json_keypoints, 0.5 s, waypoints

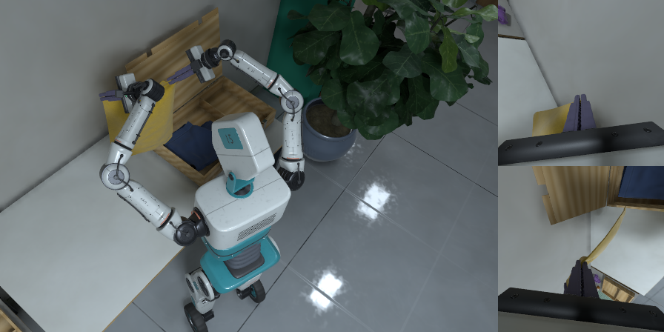R 549 27 1402, 39 66 -65, -82 -8 -57, 3. L 576 283 1402, 70 44 -57, 66 -9 75, 3. Base. Camera -505 532 2528, 42 -40 -82, -54 -83 13
{"right": {"points": [501.7, -51.9, 1479.3, 558.0, 27.6, 1408.3, 539.5, 25.9, 1395.3]}, "left": {"points": [492.2, 230.4, 1470.0, 583.3, 282.3, 1410.7, 568.3, 284.3, 1393.7]}, "base": [0.0, 0.0, 0.000]}

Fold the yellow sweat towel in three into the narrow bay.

{"right": {"points": [501.7, -52.2, 1479.2, 557.1, 27.2, 1407.6, 540.7, 25.7, 1396.0]}, "left": {"points": [492.2, 230.1, 1469.9, 582.6, 282.1, 1409.7, 569.4, 283.9, 1394.7]}, "base": [-0.2, 0.1, 0.000]}
